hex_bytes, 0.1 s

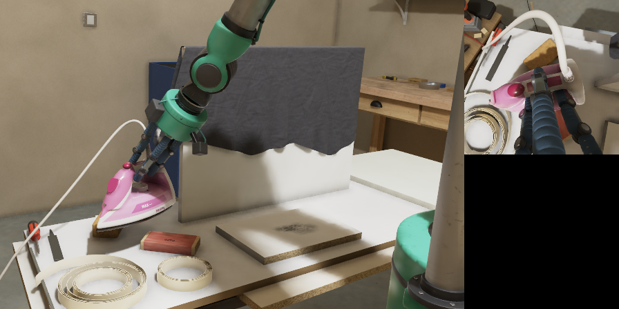R -185 352 1144, -52 80 29, 7 -30 95, 40. Camera 566, 1 26 97, 100 -5 0

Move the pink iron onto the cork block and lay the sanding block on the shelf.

87587087B800800800C39
